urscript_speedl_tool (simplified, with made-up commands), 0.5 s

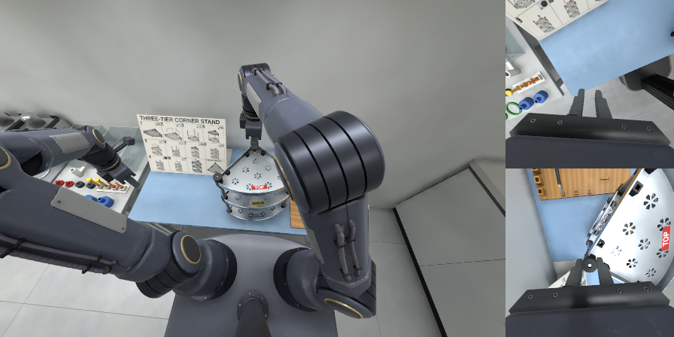R 7 449 405, 0 100 0, -8 0 -100, 26. L -446 554 304, 0 100 0, 82 0 -57, 20. Base. Camera 785, 0 84 55, 100 0 0

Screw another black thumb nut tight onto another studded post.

right: speedl(in_tool([0.000, 0.001, 0.000, 0.00, 0.00, 0.87]), a=5)
right: rq_move(255)
left: speedl(in_tool([0.000, 0.000, 0.000, 0.00, 0.00, 0.00]), a=5)
left: rq_move(210)
set_base([0.000, 0.000, 0.000])
